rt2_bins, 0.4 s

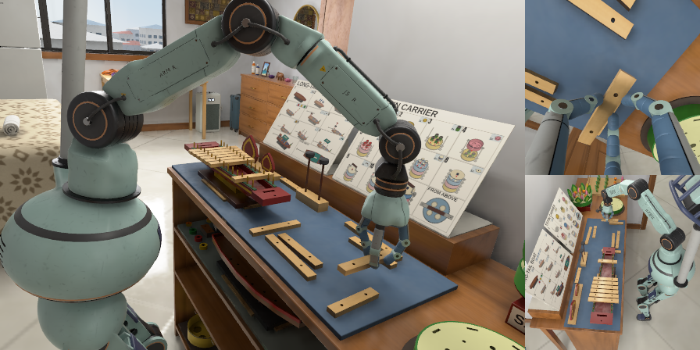R 430 -416 88, 1 -1 -100, 2 -100 1, 29, tips 0 -23 147, 19 12 147, -18 12 146. Base. Camera -144 -860 501, 49 80 -34, 86 -50 7

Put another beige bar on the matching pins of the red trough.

0 125 199 142 128 128 128 229 128 128 128 128 128 128 128 128 128 128 128 128
